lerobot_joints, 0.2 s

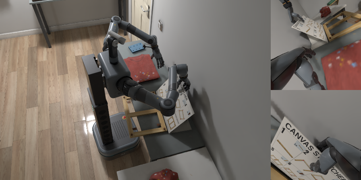R joints 71 82 -65 126 82 -85 66, 505 -224 232, -39 -4 -92, 91 -13 -39, 31, tips 16 23 123, 26 71 124, 6 71 124, -15 71 121. L joints 68 83 -78 117 118 -45 -48, 501 182 130, 0 0 -100, -14 99 -1, 96, tips 17 20 118, 30 -113 119, 6 -114 121, -19 -114 117. Torso joints 661. Base. Camera -244 -1053 1575, 25 56 -79, 92 -39 2
{"right_j1.pos": 71.2, "right_j2.pos": 81.8, "right_j3.pos": -65.4, "right_j4.pos": 125.5, "right_j5.pos": 81.5, "right_j6.pos": -84.8, "right_j7.pos": 66.2, "right_grip.pos": 33, "right_thumb_x.pos": 16.5, "right_thumb_y.pos": 22.6, "right_thumb_z.pos": 123.5, "right_index_x.pos": 25.7, "right_index_y.pos": 70.6, "right_index_z.pos": 124.4, "right_middle_x.pos": 5.6, "right_middle_y.pos": 70.5, "right_middle_z.pos": 124.2, "right_ring_x.pos": -14.7, "right_ring_y.pos": 71.1, "right_ring_z.pos": 121.2, "left_j1.pos": 68.4, "left_j2.pos": 82.6, "left_j3.pos": -77.8, "left_j4.pos": 116.5, "left_j5.pos": 118.0, "left_j6.pos": -45.2, "left_j7.pos": -48.3, "left_grip.pos": 100, "left_thumb_x.pos": 17.0, "left_thumb_y.pos": 19.6, "left_thumb_z.pos": 118.1, "left_index_x.pos": 29.8, "left_index_y.pos": -113.0, "left_index_z.pos": 119.5, "left_middle_x.pos": 5.6, "left_middle_y.pos": -114.0, "left_middle_z.pos": 121.0, "left_ring_x.pos": -18.7, "left_ring_y.pos": -113.6, "left_ring_z.pos": 117.3, "t1.pos": 661.2, "forward.pos": 0.0, "left.pos": 0.0, "turn_left.pos": 0.0}

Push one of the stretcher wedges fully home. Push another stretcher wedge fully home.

{"right_j1.pos": 72.0, "right_j2.pos": 83.5, "right_j3.pos": -64.0, "right_j4.pos": 127.7, "right_j5.pos": 79.8, "right_j6.pos": -84.4, "right_j7.pos": 67.4, "right_grip.pos": 33, "right_thumb_x.pos": 16.6, "right_thumb_y.pos": 22.9, "right_thumb_z.pos": 123.5, "right_index_x.pos": 25.2, "right_index_y.pos": 69.9, "right_index_z.pos": 124.2, "right_middle_x.pos": 5.6, "right_middle_y.pos": 70.1, "right_middle_z.pos": 124.2, "right_ring_x.pos": -14.3, "right_ring_y.pos": 70.6, "right_ring_z.pos": 121.1, "left_j1.pos": 68.4, "left_j2.pos": 82.6, "left_j3.pos": -77.8, "left_j4.pos": 116.6, "left_j5.pos": 118.0, "left_j6.pos": -45.2, "left_j7.pos": -48.3, "left_grip.pos": 99, "left_thumb_x.pos": 17.0, "left_thumb_y.pos": 8.3, "left_thumb_z.pos": 123.4, "left_index_x.pos": 28.8, "left_index_y.pos": -101.6, "left_index_z.pos": 124.7, "left_middle_x.pos": 5.6, "left_middle_y.pos": -101.6, "left_middle_z.pos": 124.7, "left_ring_x.pos": -17.6, "left_ring_y.pos": -101.6, "left_ring_z.pos": 121.1, "t1.pos": 661.3, "forward.pos": 0.0, "left.pos": 0.0, "turn_left.pos": 0.0}
